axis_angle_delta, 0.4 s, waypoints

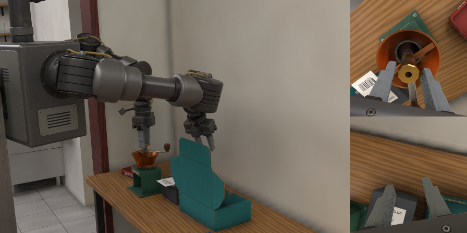R 669 -133 197, 41 9 -91, 20 -98 0, 40. L 557 97 194, 0 0 -100, 91 43 0, 38. Base. Camera -558 -1293 664, 67 72 -20, 73 -68 -4

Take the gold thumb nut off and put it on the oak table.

right position: 0.0 0.0 0.1
left position: 0.0 0.0 0.1; rotation: 0.00 0.00 -1.00 52.8
base: 0.0 0.0 0.0
